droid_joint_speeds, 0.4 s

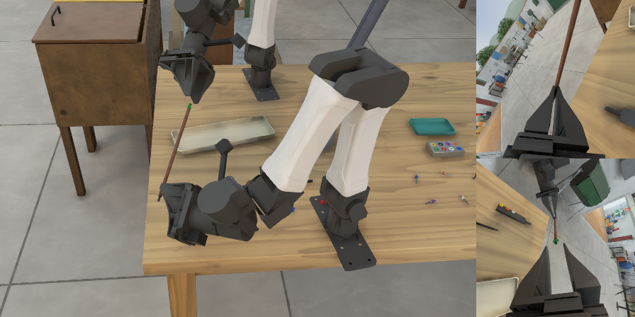R joints 43 -6 120 7 77 106, 328 62 213, 45 74 -51, 58 19 79, 28. L joints -13 1 152 -35 39 99, 409 219 112, 72 -63 -30, -55 -24 -80, 6. Camera 452 842 708, -21 -73 -64, -97 25 4

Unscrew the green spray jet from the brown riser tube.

[0.08, 0.27, -0.06, -0.21, 0.08, -0.05, 0.63, 0.00, 0.00, 0.00, 0.00, 0.00, -0.01, 1.00]
